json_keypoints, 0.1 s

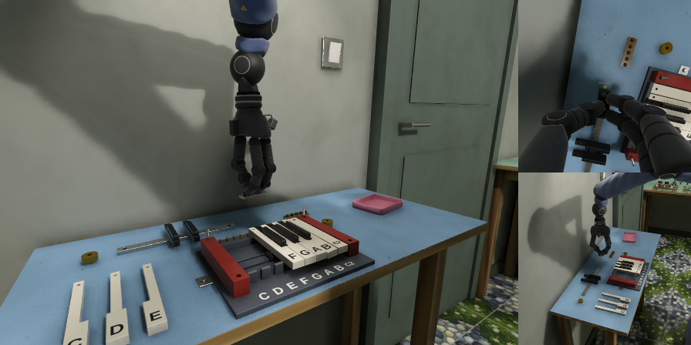R 422 -824 894, -1 0 -100, -34 94 0, 0, tips 0 -11 176, 15 12 178, -15 12 177. Base. Camera 608 -241 1047, -33 -92 -20, -94 34 -1
{"arm": {"points": [423.6, -823.9, 1013.9, 425.8, -833.6, 893.9, 419.0, -814.5, 894.0], "thumb": [0.0, -11.0, 175.9], "index": [15.2, 11.5, 178.3], "middle": [-15.2, 12.0, 177.3]}, "base": [0.0, 0.0, 0.000]}

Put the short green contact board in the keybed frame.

{"arm": {"points": [441.3, -778.0, 1015.1, 442.9, -787.6, 895.0, 437.0, -768.4, 895.1], "thumb": [0.0, 2.8, 169.0], "index": [15.2, -0.7, 173.1], "middle": [-15.2, 1.8, 173.1]}}
